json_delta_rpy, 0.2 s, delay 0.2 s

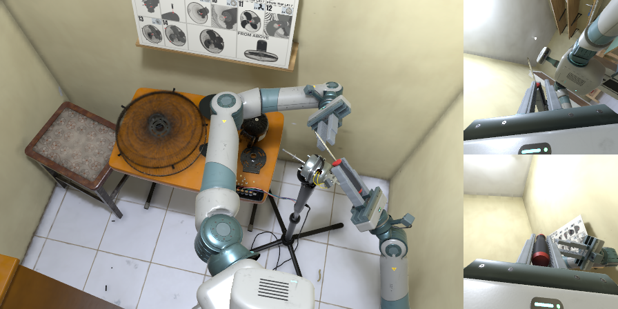R 436 224 1248, -16 85 50, 82 39 -42, 29. L 460 309 1223, -65 -64 42, -67 20 -71, 22. Base. Camera -14 -29 2259, 21 39 -90, 85 -52 -3

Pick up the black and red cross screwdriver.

{"right": {"position": {"x": 24.0, "y": -18.9, "z": -27.9}, "rotation": {"roll": 0.6, "pitch": -17.8, "yaw": -4.8}, "grip": 0.15}, "left": {"position": {"x": -2.2, "y": 3.0, "z": -15.1}, "rotation": {"roll": 5.1, "pitch": -9.9, "yaw": 2.9}}}
